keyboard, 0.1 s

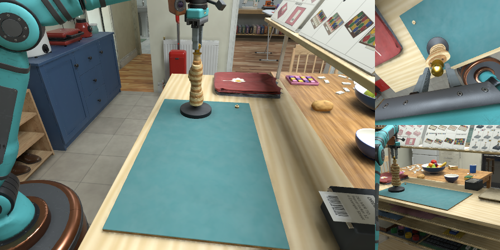R 37 176 861, 0 100 1, -32 1 -95, 37. Camera 461, 0 52 86, 100 0 0

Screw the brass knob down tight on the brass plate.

> a1 q4
